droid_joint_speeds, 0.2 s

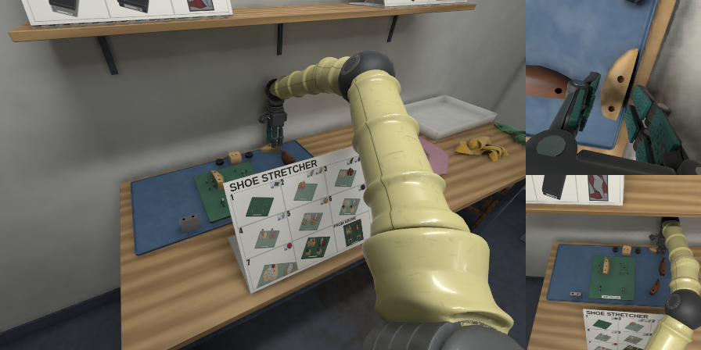R joints 113 36 24 54 -41 -66 -85, 919 -583 59, 0 0 -100, 98 -18 0, 45. Torso joints 579. Base. Head -31 39. Camera 124 -45 639, 66 -40 -63, -51 -86 0

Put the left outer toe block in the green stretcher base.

[-0.08, -0.01, 0.01, -0.01, 0.00, 0.07, 0.00, 0.60, 0.001, 0.000, 0.000, 0.00, 0.00, 0.00]
